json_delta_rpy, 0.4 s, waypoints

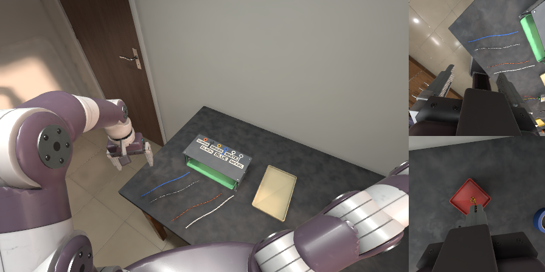R 222 -792 958, 11 -36 -93, -67 -72 20, 3. L 420 160 1101, 0 0 -100, 0 -100 0, 94. Base. Camera 20 -15 1635, 67 -10 -73, -16 -99 0

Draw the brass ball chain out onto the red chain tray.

{"right": {"position": {"x": 8.7, "y": -7.1, "z": -69.7}, "rotation": {"roll": 1.9, "pitch": 0.6, "yaw": 0.0}, "grip": 0.00}, "left": {"position": {"x": 0.1, "y": 0.1, "z": -0.1}}}
